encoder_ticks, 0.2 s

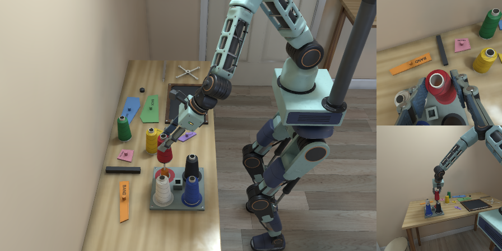R joints -13 34 36 111 -82 42 -74, 532 302 191, 58 -1 -81, -1 -100 0, 45. Torso joints 392. Base. Camera 446 1174 1057, 1 -74 -67, -100 -1 1
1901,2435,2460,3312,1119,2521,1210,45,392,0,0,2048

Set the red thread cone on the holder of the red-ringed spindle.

1888,2453,2450,3307,1093,2519,1236,35,392,0,0,2048
